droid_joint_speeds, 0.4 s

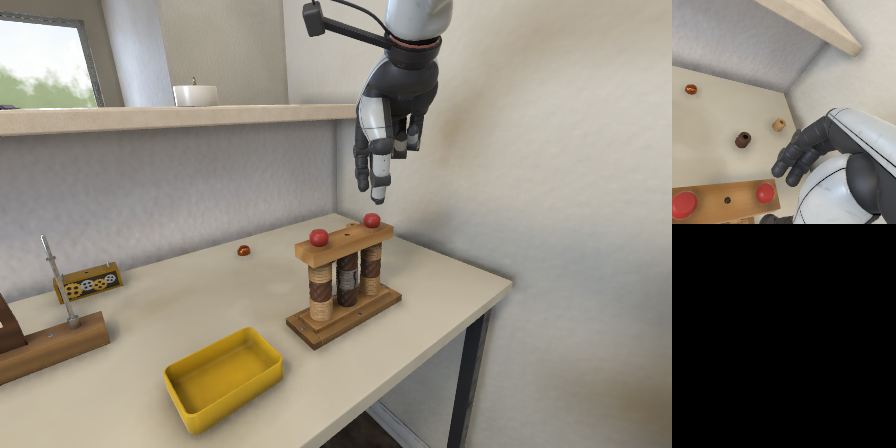R joints 5 -17 111 -40 64 23, 528 -92 236, 1 1 -100, 80 -60 0, 46, tips 21 33 176, 34 100 178, 9 100 177, -14 57 94, -30 56 85. Torso joints 347. Base. Camera 186 276 360, 72 -60 -36, -65 -76 -1

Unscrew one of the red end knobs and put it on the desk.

[-0.54, 0.43, -0.37, -0.99, 1.18, 1.35, 0.66, 0.000, 0.000, 0.000, 0.000, 0.000, 0.000, 0.000, 0.000, 0.000, 0.000, 0.000, 0.000, 0.000, 0.000, 0.000, 0.000, 0.000, 0.000, 0.000]
